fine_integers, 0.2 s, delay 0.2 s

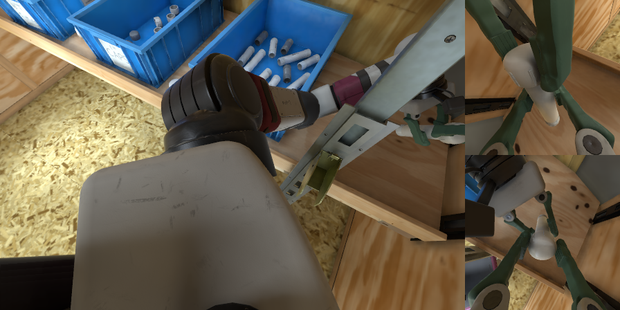R 579 147 254, 24 51 -83, 88 -48 -4, 43. L 598 173 199, 37 -64 -68, -92 -15 -36, 26. Camera 66 60 600, 11 42 -90, 97 -26 0
57939,14733,25402,-23455,-13797,-6927,4257,59834,17307,19905,19145,-18987,11441,2573

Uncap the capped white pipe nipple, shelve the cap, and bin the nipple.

57991,14651,25403,-17584,-23102,-8710,3280,59783,17365,19968,19082,-19017,11313,10
